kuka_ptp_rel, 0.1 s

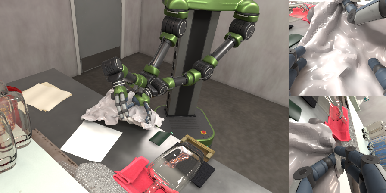R joints 43 36 94 39 -114 -14, 662 -537 854, 94 12 -32, 34 -37 87, 0, tips 0 -4 145, 12 3 146, -12 2 147. L joints -60 49 45 8 -20 89, 584 -485 776, 90 -34 -29, -38 -92 -9, 108, tips 0 63 146, 12 -62 147, -12 -62 147. Torso joints 335. Camera 1350 -570 1403, -83 13 -55, 11 99 7

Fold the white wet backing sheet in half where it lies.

L: GRIP(109.0)
